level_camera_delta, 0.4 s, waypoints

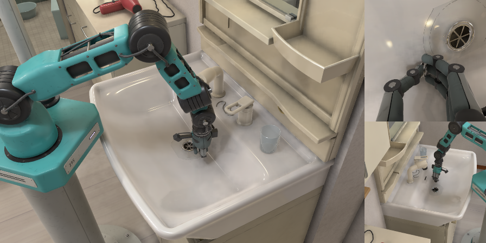R 11 898 827, -2 98 19, -16 -19 97, 0, tips 0 -7 121, 19 2 121, 0 8 123, -19 5 122. Camera 1590, -4 67 74, 100 6 0

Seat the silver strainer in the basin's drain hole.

R485495522474477484500t500511495i500501501m500488494r500494497
